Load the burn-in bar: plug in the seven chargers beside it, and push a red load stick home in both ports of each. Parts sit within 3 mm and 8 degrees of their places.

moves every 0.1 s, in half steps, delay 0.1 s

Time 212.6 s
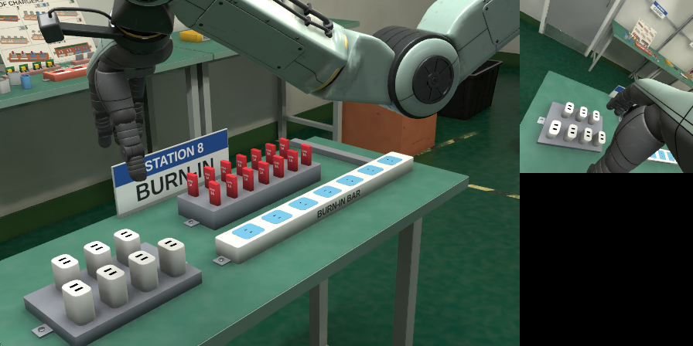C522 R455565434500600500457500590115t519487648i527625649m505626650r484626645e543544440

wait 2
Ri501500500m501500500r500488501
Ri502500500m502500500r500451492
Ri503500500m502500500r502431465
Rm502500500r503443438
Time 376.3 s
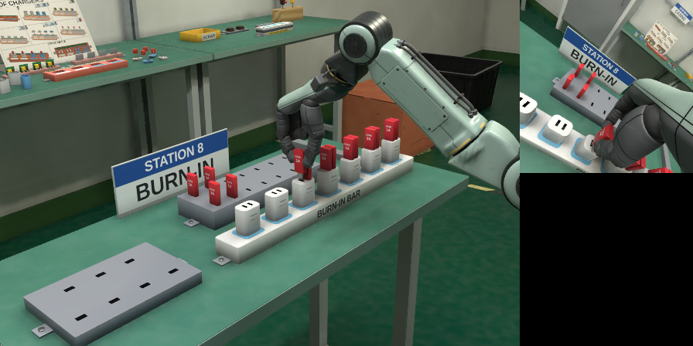C522 R516602522498600502432497573007t520539648i521576650m508554576r486551568e605594472

R504508498
R500510500
R498512501
R500512500
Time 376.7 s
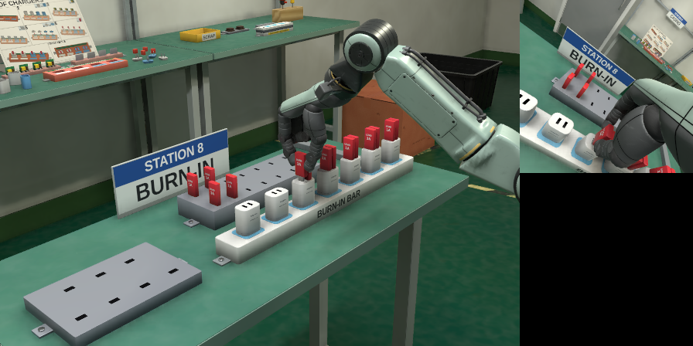C522 R516605522497600504432496573007t520539648i521576650m508554576r486551568e608594471

hold
hold
hold
R500508500
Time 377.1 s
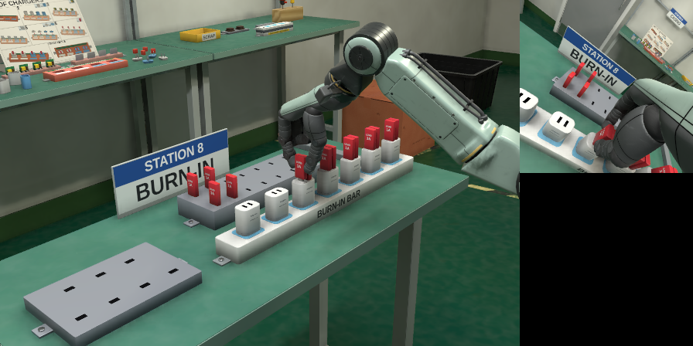C522 R516605522497600504432495573007t520539648i521576650m508554576r486551568e608594470

R500516500
R500518500
R500518500
R500516500
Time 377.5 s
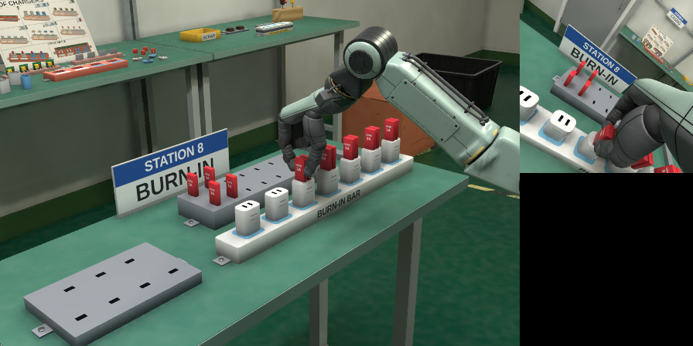C522 R516607522497600504432495573007t520539648i521576650m508554576r486551568e609594470

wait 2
R500510500t501507498i501492498
R500506500t500501500i500500501
R500506500t500499500i500501500
hold
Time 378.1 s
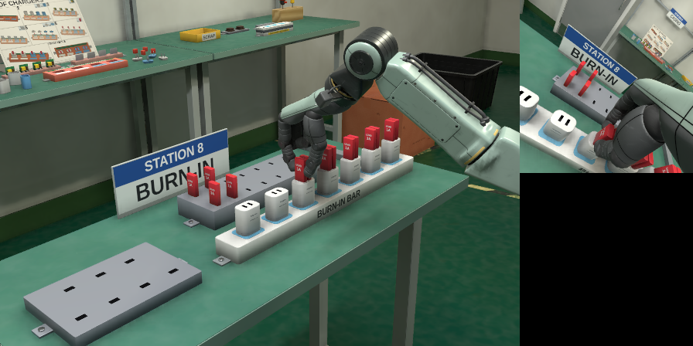C522 R516607522497600504432495573009t519538648i520578651m508554576r486551568e609594470

R501502502t500499500i500500499
Rt500499500i500501500
Rt500496500i499504500
R500498500t500496500
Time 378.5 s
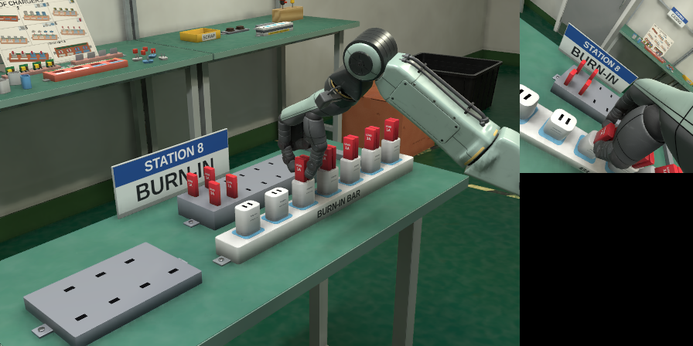C522 R516607522497600504432496573012t519536648i520580650m508554576r486551568e610594470

R500488500t500496500i500502500m500499503r500499503
R500474500t500497500m500499507r500499506
R498454501m500500507r500499506
R492444502t500498500m500501505r500499506
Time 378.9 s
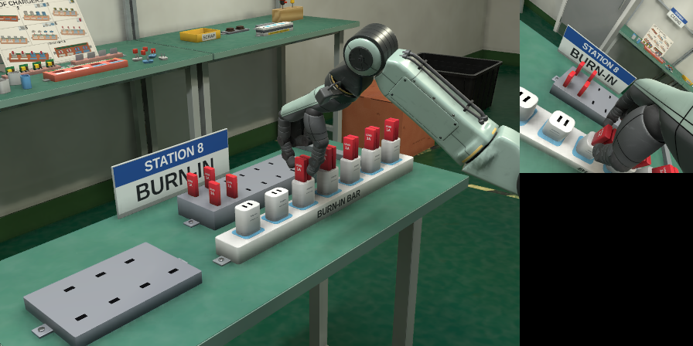C522 R516601522497600504432495573017t519532648i520582650m508553582r486550573e606594471

R472454511m500500503r500499506
R450474521m500500503r500499505
R421496535497498499500
R398510546496496497500m500500503
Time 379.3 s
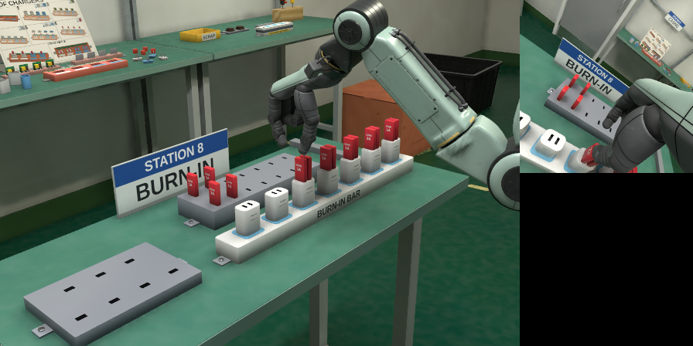C522 R508595525497600503431496573018t519531648i520582650m508553585r486549579e592592478

R389516552496496497500
R392518548497496499500m500500502
R401520544498496501500m500499502
R414524538
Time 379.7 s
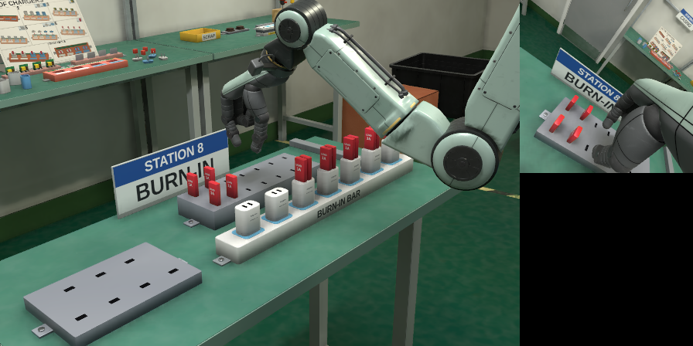C522 R482599537501600500429501570018t519531648i520582650m508553589r486549580e574585487

R434534529501498502500
R452544520
R476552511
R495554503
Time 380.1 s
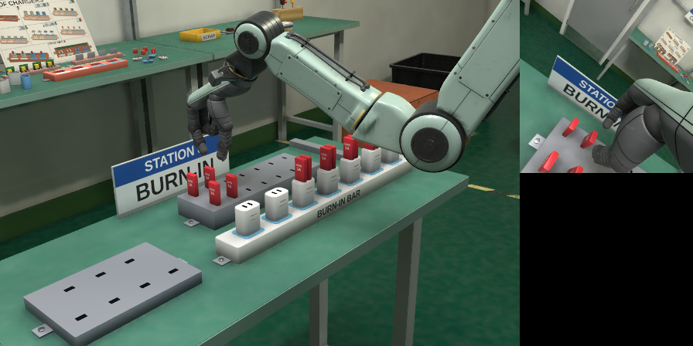C522 R472607542501600500428501570018t519531648i520582650m508552589r486549580e568582490

R502548499
R502536499
R502524499
R500516500
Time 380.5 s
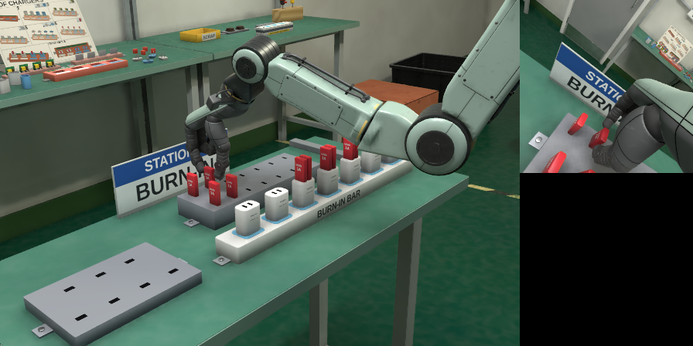C522 R471616542500600500428500570018t519531648i520582650m508552589r486549580e571584489

hold
hold
hold
hold
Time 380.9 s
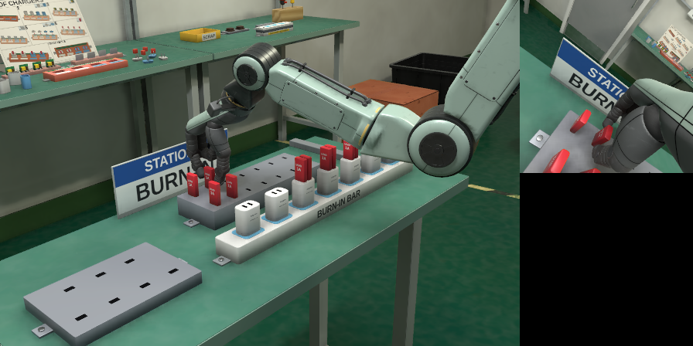C522 R471617542500600500428500570017t519531648i520582650m508552589r486549580e571584488

Ri500499500
Rt500504500i500495500
hold
Ri500495500
Rt500503500i500495500
Ri500495500
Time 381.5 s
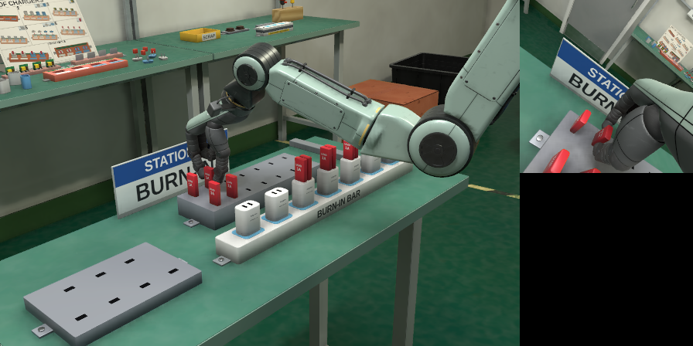C522 R471617542500600500428500570010t519535648i521576650m508552589r486549580e571584488

Rt500500501i500499500
Rt501504499i501494498m500500499r500500499
Rt501511497i502489496m500500496r500500496
Rt502516495i503485495
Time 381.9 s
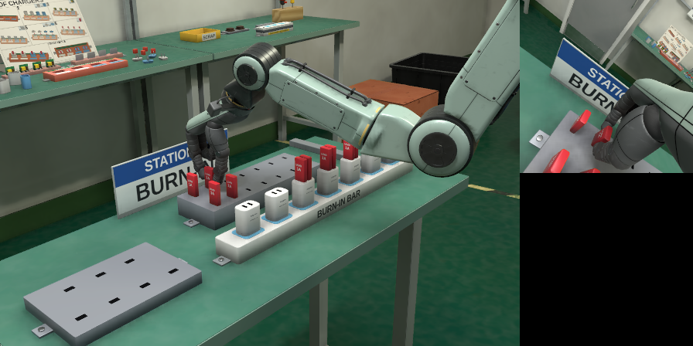C522 R471617542500600500428500570008t519535648i521573650m508553587r486549577e571584488

R500498500m500500496r500500496
R500486500t502516496i502485496m500500496r500500497
R500466500m500500496r500500497
R501440497m500500496r500501497
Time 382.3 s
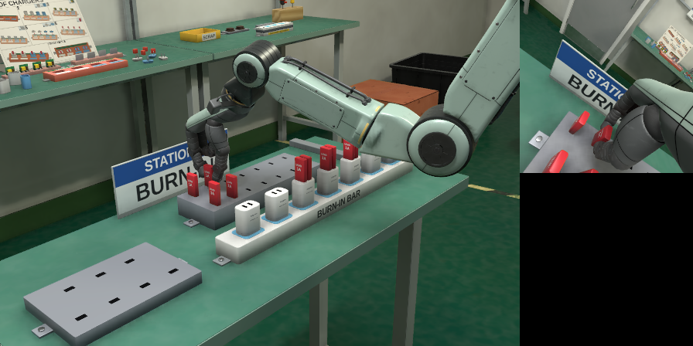C522 R471614542500600500428500570008t519536648i521574650m508553582r486549573e570584489

R505420496
R516426486i502485495m500500496r500501497
R529446473499502498500
R550468455m500501497r500501497
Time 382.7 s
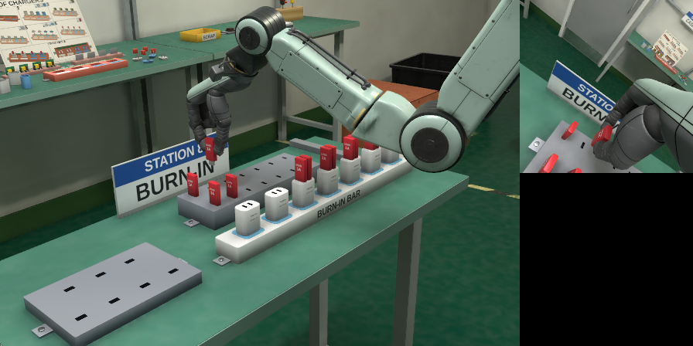C522 R475599539499600500429499570008t519536648i521574650m508553578r486550570e569583489

R569486439499502498500
R578498430499504498500
R578500430
R572502437499504498500
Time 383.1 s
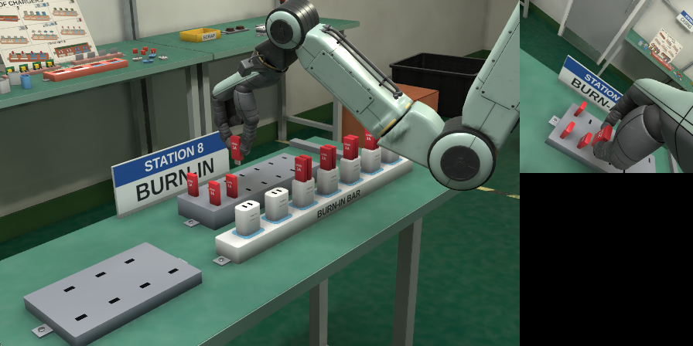C522 R491596525499600501430499572008t519536648i521574650m508554576r486551568e581589481

R562504444
R553506453
R546510461
R531518472
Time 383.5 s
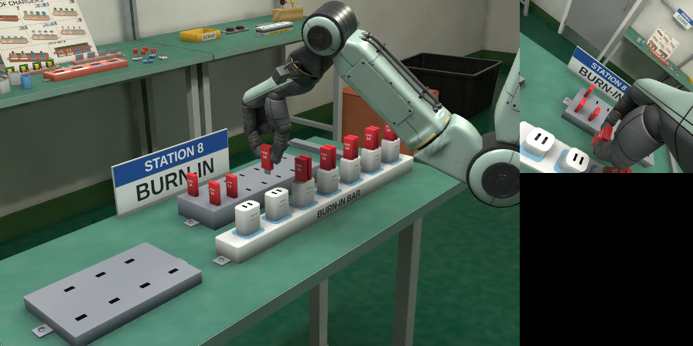C522 R504598513499600501431499573008t519536648i521574650m508554576r486551568e593592475

R520522482499502498500
R509520491
R503514496
R500508500
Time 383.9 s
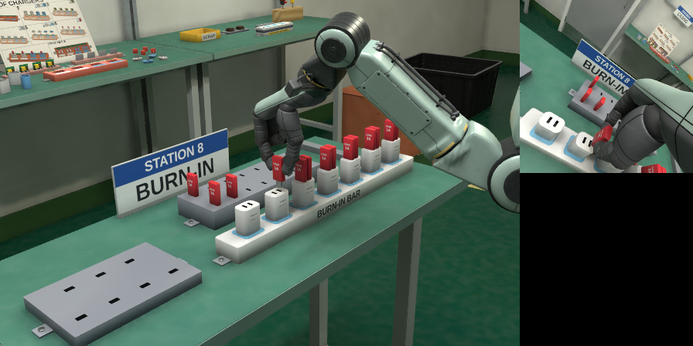C522 R505602512500600500432500573008t519536648i521574650m508554576r486551568e597593473

hold
R500500500
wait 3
R500500500500498500500
R499502503498496501500
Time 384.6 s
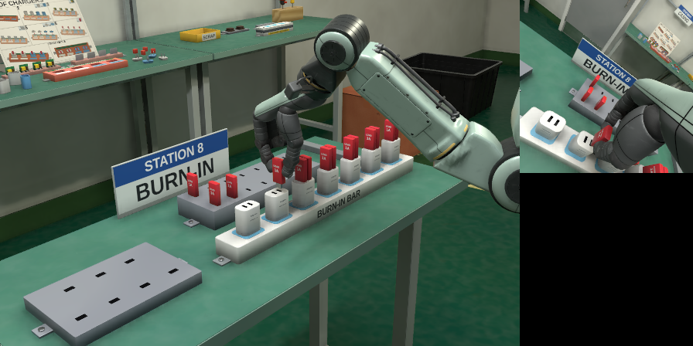C522 R505602512500600500431500572008t519536648i521574650m508554576r486551568e598593473

R499506503
R501510502
R500512500
R500510500
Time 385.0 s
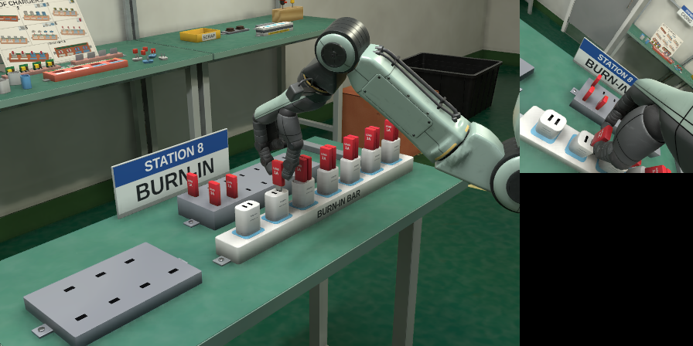C522 R505604512500600499431500572008t519536648i521574650m508554576r486551568e599593473

R502510499
hold
hold
R500504500
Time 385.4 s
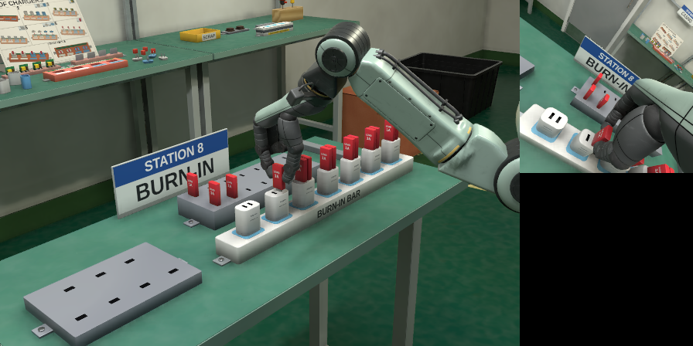C522 R505605512500600499431500572008t519536648i521573650m508554576r486551568e599593473

R500508500
R500514500
R500518500500500500500
R500518500
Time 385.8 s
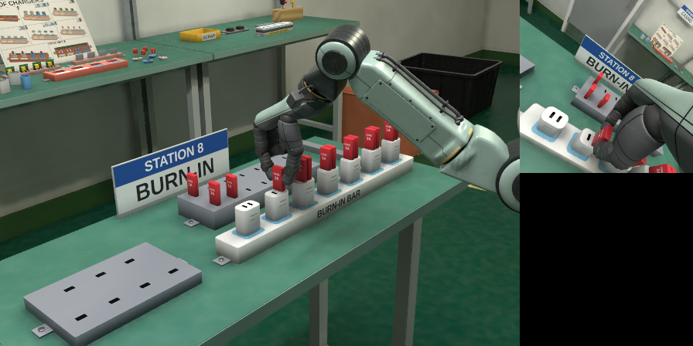C522 R505607512499600500431500572008t519536648i521573650m508554576r486551568e601594472

R500514500
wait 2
R500508500t501508498i501493498
R500504500t500501500i500500501
Rt500499500i500501500
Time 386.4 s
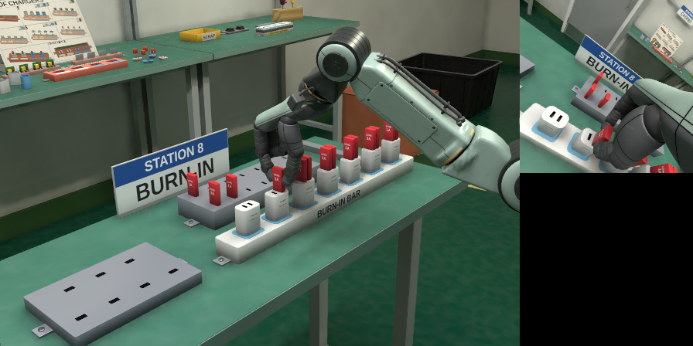C522 R505606512499600500431500572009t519536648i521574650m508554576r486551568e601594472

R500504500
Rt500499500i500500499
Rt500499500i500501500
Rt500495500i499505500m500500501r500500501
R500498500t500495500i499507500m500499506r500498505
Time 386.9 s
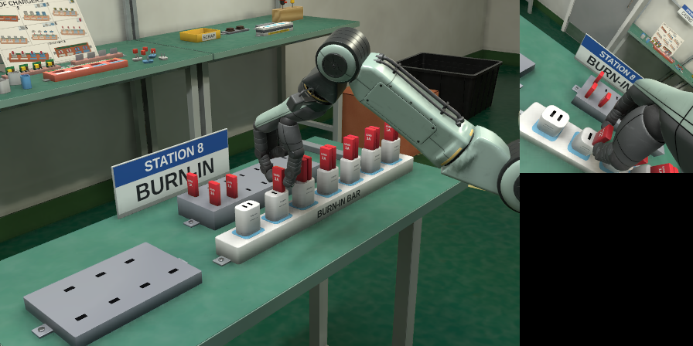C522 R505607512500600500431500572012t519534649i521576650m508554576r486551568e601594472

R500490500t500497500i499505500m500499505r500499506
R498476501m499499509r500499507
R498456501t500501500r500499506
R495442504m500500506r500499505
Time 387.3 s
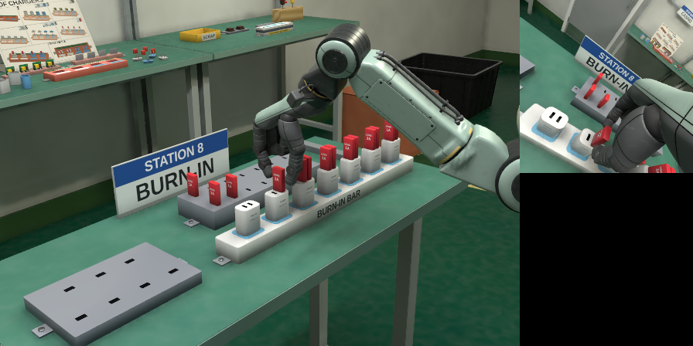C522 R505603512499600500431500572018t519530649i520582650m508552585r486549575e598593473

R482452517
R462472531500498500500m500501502
R440496550
R423512562502496499500
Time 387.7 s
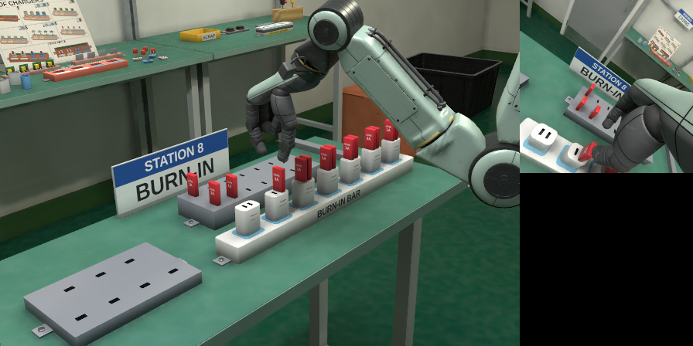C522 R499595517499600500430500571018t519530649i520582650m508552589r486548579e586591478

R426524563502496499500
R437534554500496500500
R459544535
R481552516
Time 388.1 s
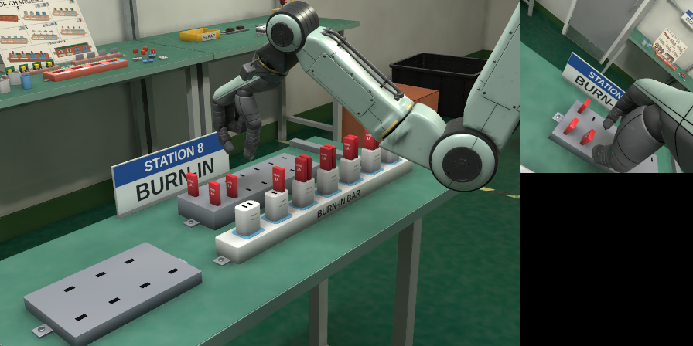C522 R484601529501600499428501569018t519531649i520582650m508553589r486548579e577587484

R494556505
R500554500
R502546499
R502538499
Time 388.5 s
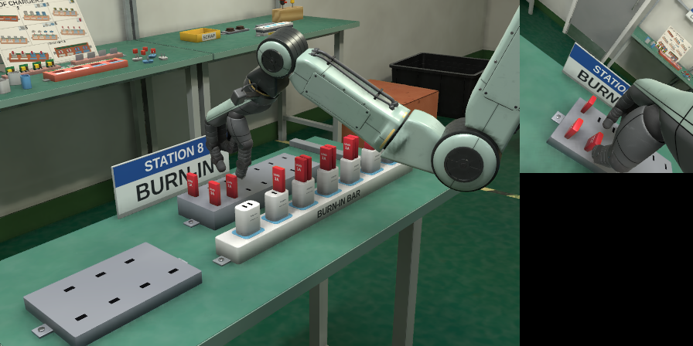C522 R483612531501600500428501569018t519530649i520582650m508553589r486548579e581589482

R499524498
R499514498
R500506500
hold
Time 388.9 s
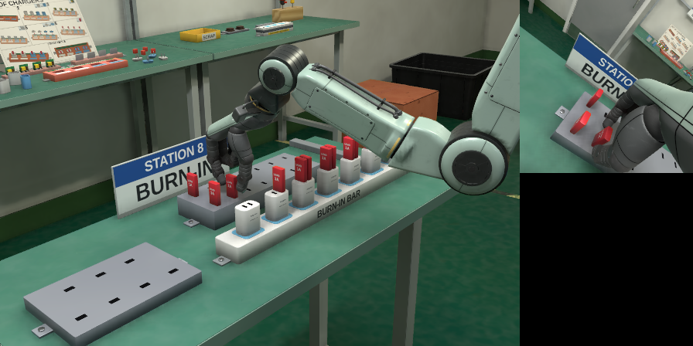C522 R483617531500600500428500569018t519530649i520582650m508553589r486548579e582589482

hold
hold
Rt500503500i500496500
Rt500505500i500494500
Ri501494500
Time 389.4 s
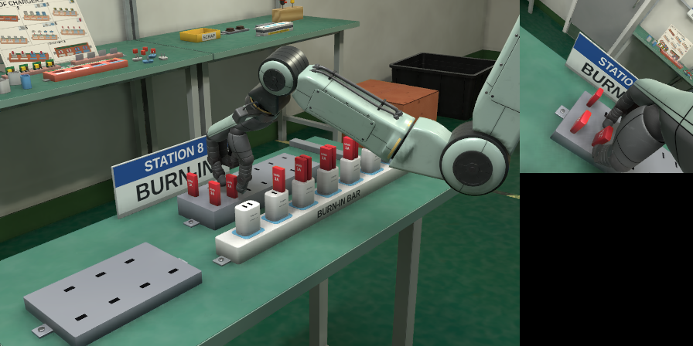C522 R483617531500600500428500569014t519533649i520579650m508553589r486548579e582589482

Rt500504500i501494500
Rt500504500i501494500
Rt500501499i500497499
Rt501507498i501492497m500500498r500500498
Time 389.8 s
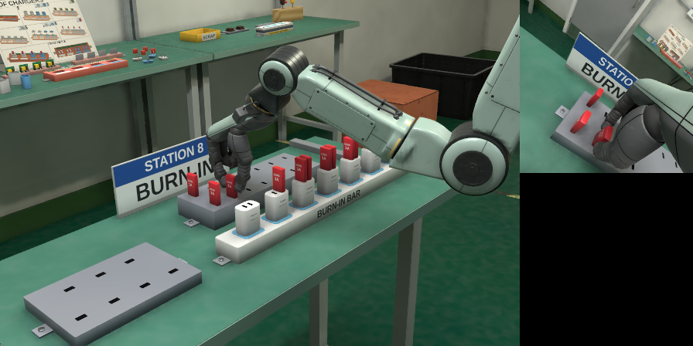C522 R483617531500600500428500569010t519535649i521575651m508553589r486548579e582589482

Rt502514496i502486495m500500496r500500496
R500492500t502517495i503485495
R500478500m500500496r500500497
R500454500m500500496r500500497
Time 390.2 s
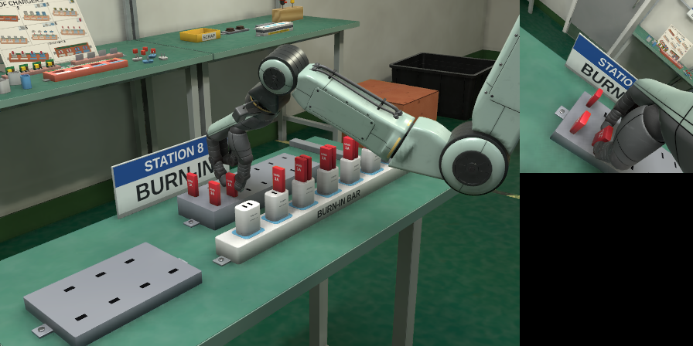C522 R483615531500600500428500569008t519536648i522574650m508553585r486549575e581589482

R499430498m500500496r500500497
R504422489t502515496m500500496r500501497
R510432475500502500500m500500496r500501497
R520454458
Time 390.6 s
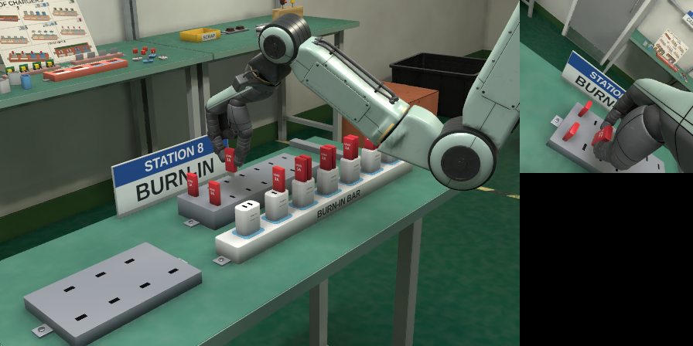C522 R484598527499600500429499570008t519536648i522574650m508553579r486550571e577587483

R531476439499504498500m500500497r500501497
R542492434499504498500
R552500441499504498500i501485495m500501498r500501498
R555502452
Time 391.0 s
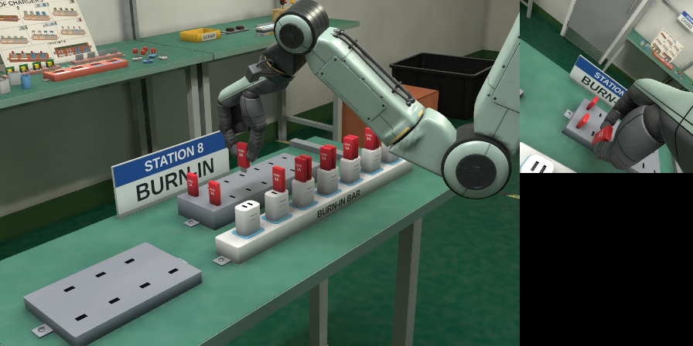C522 R493597515500600500430500572008t519536648i522574650m508553577r486551568e584590477

R553506466499502498500
R543514478
R528522485
R515522491
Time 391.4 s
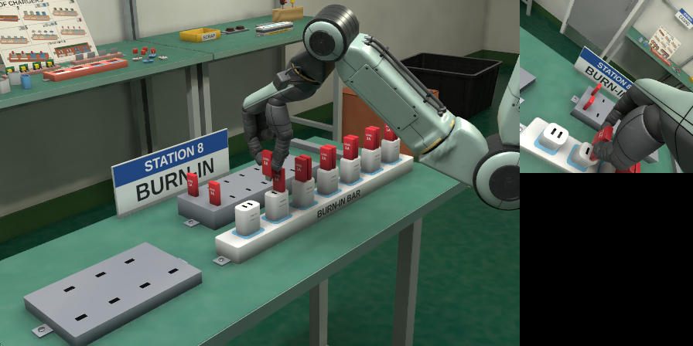C522 R502599509500600500431500572008t519536648i521574650m508554576r486551568e593593474

R507516497
R500510500
hold
hold
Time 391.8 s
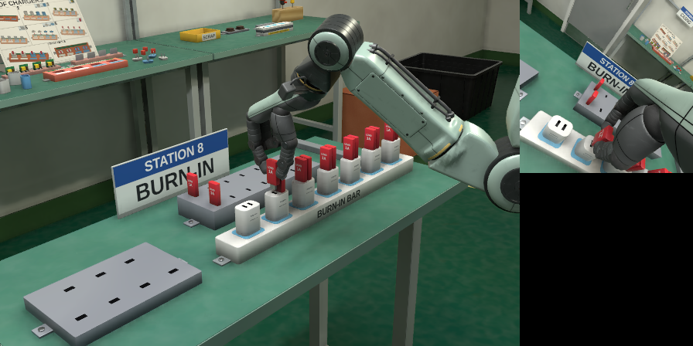C522 R503602509500600500431500572008t519536648i521574650m508554576r486551568e595593473

hold
R501502502
R504504503
R504508503
R501510502501500502500
R500512500
